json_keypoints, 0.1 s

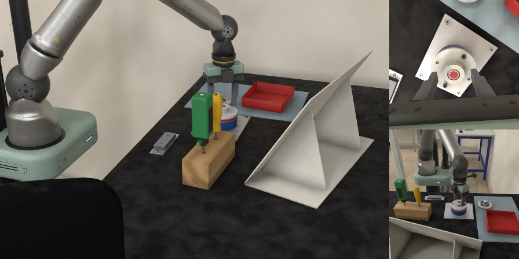R 507 284 806, 0 -1 -100, 81 58 0, 60. Camera 929 -1154 1441, -30 85 -44, 94 33 0
{"arm": {"points": [507.1, 284.8, 926.0, 474.8, 260.8, 806.1, 539.6, 307.4, 805.9]}}

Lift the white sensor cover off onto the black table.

{"arm": {"points": [506.9, 284.0, 913.3, 474.8, 260.2, 793.3, 539.5, 306.9, 793.3]}}
